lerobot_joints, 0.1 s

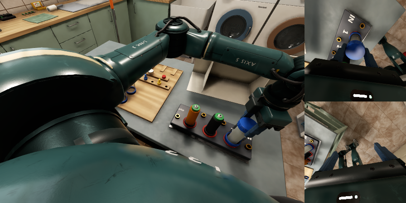R joints 0 122 12 124 -58 81 -123, 327 -336 294, 1 -1 -100, -38 -92 1, 110. L joints 89 17 -91 90 -91 89 -160, 457 20 147, 0 0 -100, -80 -60 0, 53. Torso joints 434. Base. Head 50 49. Camera 80 59 518, 42 50 -76, 76 -65 0
{"right_j1.pos": -0.1, "right_j2.pos": 122.1, "right_j3.pos": 12.0, "right_j4.pos": 123.8, "right_j5.pos": -57.9, "right_j6.pos": 81.2, "right_j7.pos": -122.6, "right_grip.pos": 100, "left_j1.pos": 89.0, "left_j2.pos": 17.1, "left_j3.pos": -91.2, "left_j4.pos": 90.3, "left_j5.pos": -90.9, "left_j6.pos": 88.8, "left_j7.pos": -160.2, "left_grip.pos": 48, "t1.pos": 433.9, "forward.pos": 0.0, "left.pos": 0.0, "turn_left.pos": 0.0, "pan.pos": 49.6, "tilt.pos": 49.2}

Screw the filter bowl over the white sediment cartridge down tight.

{"right_j1.pos": -0.2, "right_j2.pos": 122.1, "right_j3.pos": 12.0, "right_j4.pos": 123.8, "right_j5.pos": -57.9, "right_j6.pos": 81.2, "right_j7.pos": -122.6, "right_grip.pos": 100, "left_j1.pos": 89.0, "left_j2.pos": 17.1, "left_j3.pos": -91.2, "left_j4.pos": 90.4, "left_j5.pos": -90.9, "left_j6.pos": 88.8, "left_j7.pos": -160.1, "left_grip.pos": 58, "t1.pos": 433.9, "forward.pos": 0.0, "left.pos": 0.0, "turn_left.pos": 0.0, "pan.pos": 49.4, "tilt.pos": 49.2}
